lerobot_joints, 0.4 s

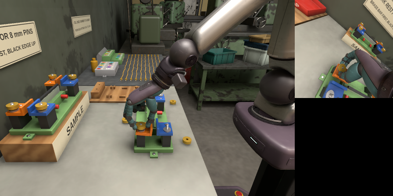R joints -12 12 -3 119 -19 13 26, 508 74 97, 0 1 -100, 100 1 0, 22, tips 15 27 124, 24 64 125, 6 63 125, -10 43 56, -22 42 51. Torso joints 624. Base. Camera 502 531 408, -3 -90 -44, -100 2 1
{"j1.pos": -11.7, "j2.pos": 12.0, "j3.pos": -2.5, "j4.pos": 118.6, "j5.pos": -19.1, "j6.pos": 13.2, "j7.pos": 26.2, "grip.pos": 23, "thumb_x.pos": 15.0, "thumb_y.pos": 26.9, "thumb_z.pos": 124.2, "index_x.pos": 23.9, "index_y.pos": 64.3, "index_z.pos": 125.3, "middle_x.pos": 6.2, "middle_y.pos": 63.4, "middle_z.pos": 124.9, "ring_x.pos": -10.1, "ring_y.pos": 43.3, "ring_z.pos": 55.8, "little_x.pos": -21.8, "little_y.pos": 41.8, "little_z.pos": 50.9, "t1.pos": 624.4, "forward.pos": 0.0, "left.pos": 0.0, "turn_left.pos": 0.0}

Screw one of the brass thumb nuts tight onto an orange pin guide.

{"j1.pos": -38.5, "j2.pos": 15.0, "j3.pos": -24.4, "j4.pos": 116.4, "j5.pos": -39.9, "j6.pos": 24.7, "j7.pos": 70.8, "grip.pos": 7, "thumb_x.pos": 17.6, "thumb_y.pos": 38.6, "thumb_z.pos": 121.3, "index_x.pos": 23.2, "index_y.pos": 59.8, "index_z.pos": 123.3, "middle_x.pos": 5.8, "middle_y.pos": 58.8, "middle_z.pos": 123.2, "ring_x.pos": -10.2, "ring_y.pos": 43.6, "ring_z.pos": 55.5, "little_x.pos": -21.4, "little_y.pos": 41.9, "little_z.pos": 51.1, "t1.pos": 624.1, "forward.pos": 0.0, "left.pos": 0.1, "turn_left.pos": 0.0}
